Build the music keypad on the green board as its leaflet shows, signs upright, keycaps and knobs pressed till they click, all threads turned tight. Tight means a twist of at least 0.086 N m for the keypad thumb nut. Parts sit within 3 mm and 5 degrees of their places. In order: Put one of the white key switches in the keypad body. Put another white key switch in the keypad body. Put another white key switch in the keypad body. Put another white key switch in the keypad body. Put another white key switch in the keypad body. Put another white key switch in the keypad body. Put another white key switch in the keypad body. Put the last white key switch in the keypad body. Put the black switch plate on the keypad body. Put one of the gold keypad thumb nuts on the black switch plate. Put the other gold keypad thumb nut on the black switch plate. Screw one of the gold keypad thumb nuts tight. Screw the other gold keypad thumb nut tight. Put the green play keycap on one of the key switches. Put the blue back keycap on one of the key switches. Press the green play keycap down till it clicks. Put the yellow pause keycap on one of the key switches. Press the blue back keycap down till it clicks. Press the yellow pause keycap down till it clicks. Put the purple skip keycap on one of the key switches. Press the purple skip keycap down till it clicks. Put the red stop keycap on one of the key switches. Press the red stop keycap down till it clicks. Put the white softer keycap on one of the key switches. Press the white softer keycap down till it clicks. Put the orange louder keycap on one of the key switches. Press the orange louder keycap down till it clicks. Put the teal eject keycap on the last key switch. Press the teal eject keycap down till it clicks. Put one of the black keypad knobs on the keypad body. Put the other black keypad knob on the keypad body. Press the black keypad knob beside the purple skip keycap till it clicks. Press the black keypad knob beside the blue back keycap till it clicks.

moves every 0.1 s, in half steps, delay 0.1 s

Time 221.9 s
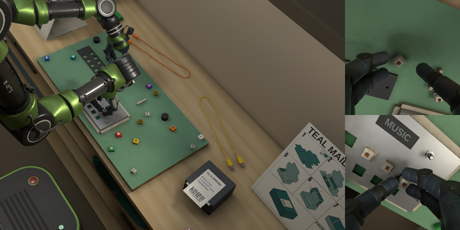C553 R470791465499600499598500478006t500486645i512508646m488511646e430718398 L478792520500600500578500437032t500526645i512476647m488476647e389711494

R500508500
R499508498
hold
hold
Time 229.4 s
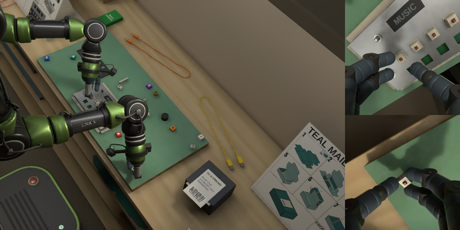C553 R498792409500600500476500597006t500487645i512512646m488508646e418718388 L458787480499600501486501401018t500518646i512483646m488483647e377716482

hold
Ri500495499
hold
R492490509500494500500 L499490506500490500500t500507500i500493500m500493500
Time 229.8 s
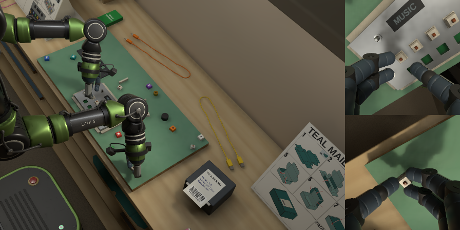C553 R498791409500600500476500597006t500488645i512512646m488508646e419718388 L458787480499600501486501401018t500518646i512483646m488483647e377716482

R479474526500486500500 L502476516500476500500
R459464556500472500500 L505470534500452500500
R435462591500454500500 L508478554500424500500
R417472619500440500500 L509488568500402500500
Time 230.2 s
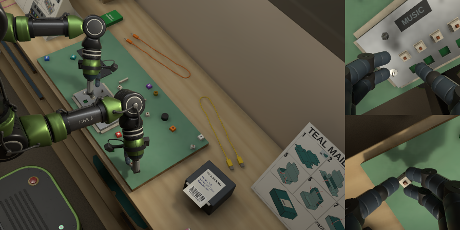C553 R495788415500600500466500594006t500488645i512512647m488508646e416718385 L459784484499600501504501400031t500525646i512476646m488476647e374717482

R407484632500434500500 L509496578500390497500
R405494636500432500500 L510498580500386497500
R405498636501432502500 L513498580500384497500
R405500636501430502500 L511500579502384499500
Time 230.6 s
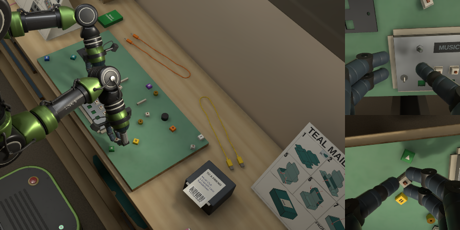C553 R482785434501600499438501578006t500488645i512512647m488508646e416718382 L460783495498600500555501417032t500525646i512476646m488476647e370717483

R405500636502430503500 L511500579503384498500
R405504636502430503500 L511500579503384498500
R405512636502430503500 L513498580503384498500
R414520622503438500500 L513498570503398498500
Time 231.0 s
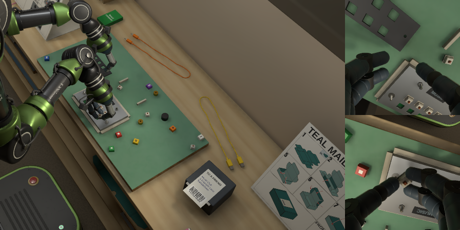C553 R466785457501600499412501547006t500488645i512512647m488508646e420718386 L462783509499600499596501471032t500525646i512476646m488476647e367718482

R432524596503452500500 L512498556503420498500
R454522562501468502500 L506498535503448498500
R477512532 L503498518503472498500
hold
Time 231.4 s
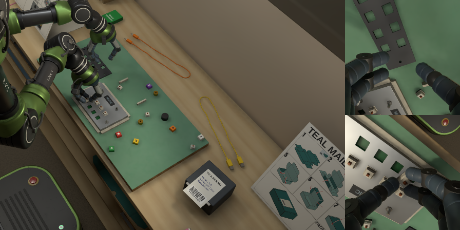C553 R453789476501600499401501517006t500488645i512512647m488508646e423718395 L465783520500600499597500523032t500525646i512476646m488476647e368718483

R497500502503498500500
Rt500504499i500494497
L499498498501500502500
hold
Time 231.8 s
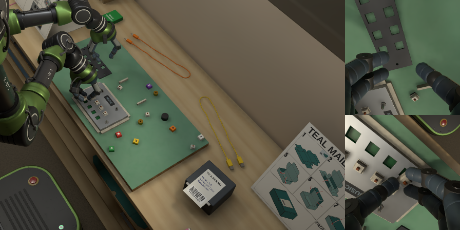C553 R453789477500600500401500515006t500488645i512512647m488508646e423718395 L465783520501600500597499526032t500525646i512476646m488476647e368718483

hold
hold
hold
R499502498500494500500
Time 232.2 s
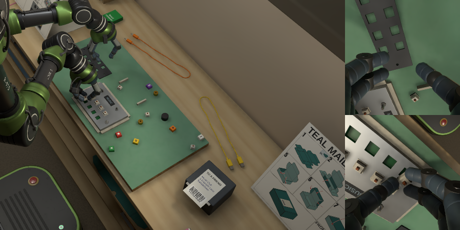C553 R453789477500600500401500515006t500487645i512512646m488508646e423718395 L465783520500600500597500526032t500525646i512476646m488476647e368718483

R497506500500484500500
R497510500500474500500
R496512501500470500500
R498510501500474500500
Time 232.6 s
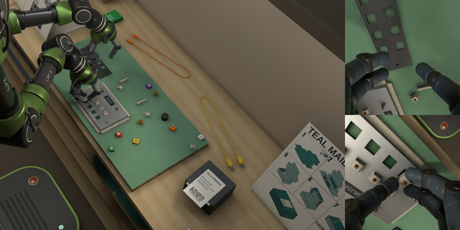C553 R453791477500600500400500503006t500487645i512512646m488508646e422718394 L465783520500600500597500526032t500525646i512476646m488476647e368718483

R497510500
R499508498
R499506498
R499504498
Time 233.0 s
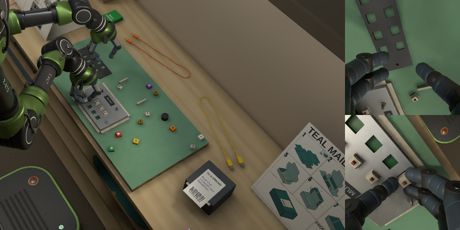C553 R452793477500600500400500496006t500487645i512512646m488508646e422718393 L465783520500600500597500526032t500525646i512476646m488476647e368718483

hold
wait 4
R499502498
hold
hold
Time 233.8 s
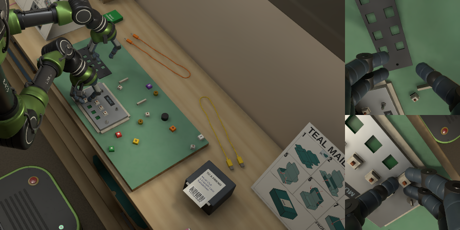C553 R452793477500600500400500496005t500487645i512512646m488508646e422718393 L465783520500600500597500526032t500525646i512476646m488476647e368718483

Rt500503499i500497499m500499500
Rt500501500i500499500m500499500
Rt500499500i500501500m500501500
Rt500497500i500502500m500502500
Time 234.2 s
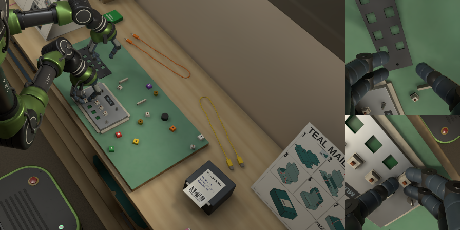C553 R452793477500600500400500496006t500487645i512512646m488508646e422718393 L465783520500600500597500526032t500525646i512476646m488476647e368718483

Rt500496500i500503500m500504500
Rt500495500i500504500m500505500
Ri500504500
Ri500504500m500504500
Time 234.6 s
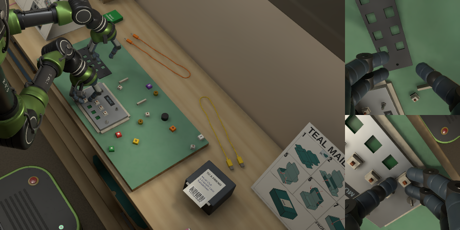C553 R452793477500600500400500496011t500485645i512514646m488510646e422718393 L465783520500600500597500526032t500525646i512476646m488476647e368718483

Rt500497500
Rt500497501
R499498498
R499492498i500501501m500505501
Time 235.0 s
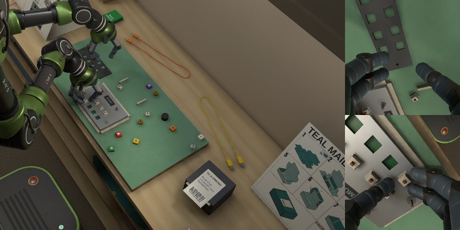C553 R452793477500600500400500496017t500482645i512518646m488514646e422718393 L465783520500600500597500526032t500525646i512476646m488476647e368718483

R499482498t500501500i500499500m500501500
R499470498t500504498i500497499m500498499
R499464498t500504498i500497499m500497499
R499470498t500499501i500500501m500502501
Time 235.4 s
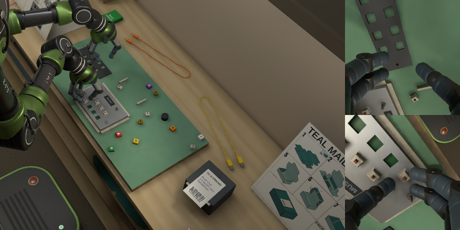C553 R452789477500600500400500496014t500484644i512516645m488514645e422718392 L465783520500600500597500526032t500525646i512476646m488476647e368718483

hold
hold
hold
hold
hold
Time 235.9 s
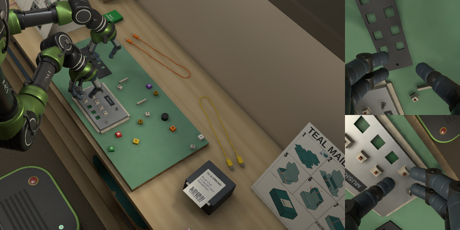C553 R452787477500600500400500496018t500482645i512517647m488517647e422718392 L465783520500600500597500526032t500525646i512476646m488476647e368718483

R518490491500504500500t500496500i500504500m500504500 L499500496500516500500
R541484482500510500500t500493500i500507500m500508500 L501500494500536500500
R580484463500522500500 L503500490500566500500
R612492449500532500500 L508498487500592500500
